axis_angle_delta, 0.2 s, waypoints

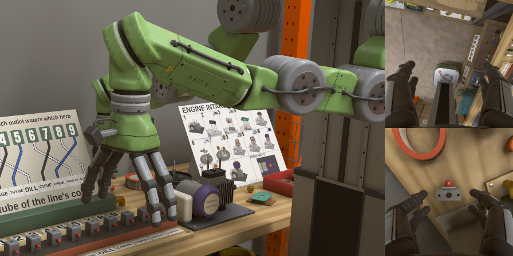R 79 -749 75, 0 0 -100, 42 91 0, 82, tips 18 -49 146, 18 49 147, -18 49 146, -18 -49 146. L 629 50 301, 0 0 -100, 14 -99 0, 126, tips 18 74 147, 18 -74 147, -18 -74 147, -18 74 147. Base. Camera 1233 800 635, -69 -70 -21, -72 69 5

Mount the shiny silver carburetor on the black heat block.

right position: 0.0 0.0 0.0; rotation: 0.70 0.02 0.71 0.5; gripper: 8.2; thumb: 0.0 -0.1 0.0; index: 0.0 0.0 0.0; middle: 0.0 0.0 0.0; ring: 0.0 0.0 0.0
left position: 0.0 0.0 0.0; rotation: -0.45 0.37 -0.82 0.8
base: 0.0 0.0 0.1
